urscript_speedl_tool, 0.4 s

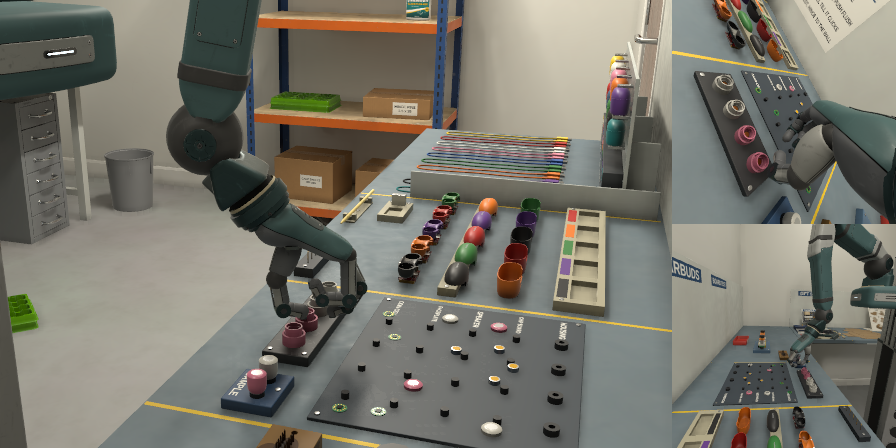R -16 385 808, 2 100 -10, 99 0 15, 9, tips 18 29 107, 18 64 108, 7 44 74. Camera 1227, 0 32 95, 100 -1 0

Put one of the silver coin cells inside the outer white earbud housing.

speedl(in_tool([-0.031, 0.212, 0.003, 0.02, 0.28, 0.39]), a=5)
rq_move(230)
set_thumb([0.000, 0.000, 0.000])
set_index([0.000, 0.000, 0.000])
set_middle([0.000, 0.000, 0.000])
